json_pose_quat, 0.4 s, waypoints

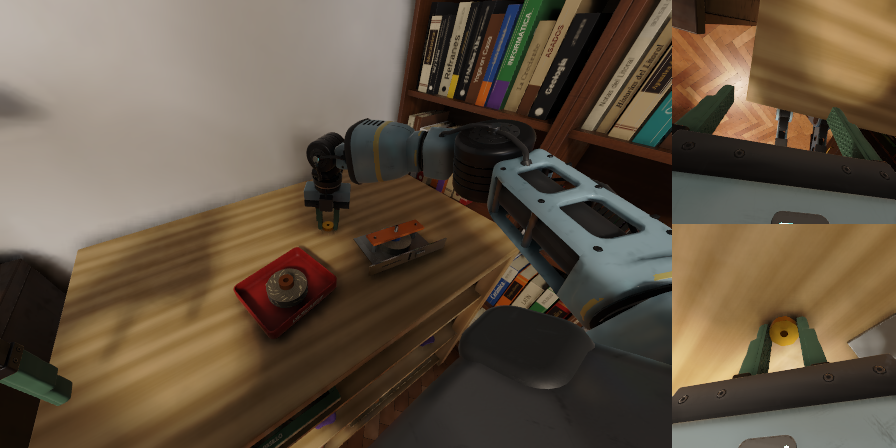R 648 -326 16, 1 1 -100, -64 -77 -1, 31. L 441 193 159, 0 0 -100, 0 -100 0, 110. Base. Head -35 40. Camera 213 -49 443, 63 -44 -64, -57 -82 0
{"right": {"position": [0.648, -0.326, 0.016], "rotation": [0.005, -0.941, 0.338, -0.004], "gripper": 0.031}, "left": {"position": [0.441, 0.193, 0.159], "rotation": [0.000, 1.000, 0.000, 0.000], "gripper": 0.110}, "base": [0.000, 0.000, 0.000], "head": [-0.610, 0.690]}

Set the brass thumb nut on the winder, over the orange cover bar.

{"right": {"position": [0.645, -0.328, 0.064], "rotation": [0.005, -0.944, 0.330, -0.004], "gripper": 0.000}}
